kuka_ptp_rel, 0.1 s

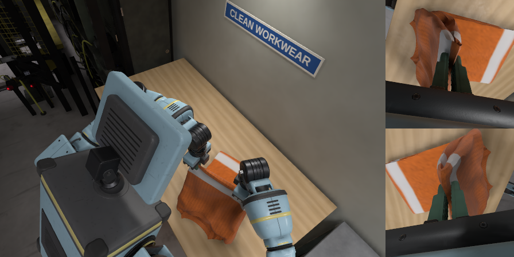R joints 136 54 -89 111 -75 100 -39, 456 -257 287, 5 1 -100, -99 -14 -5, 7. L joints 138 5 -88 94 109 -93 8, 414 -52 286, 5 1 -100, 99 15 5, 7. Torso joints 415. Base. Camera 71 -370 1104, 44 45 -78, 74 -67 3

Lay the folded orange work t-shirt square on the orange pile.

R: PTP_REL {A1 -1.03, A2 -1.32, A3 -0.45, A4 -2.30, A5 -1.43, A6 -1.25, A7 -1.42}
R: GRIP(6.2)
L: PTP_REL {A1 -0.69, A2 -0.07, A3 -1.01, A4 -1.71, A5 -1.52, A6 0.35, A7 -1.77}
L: GRIP(4.0)
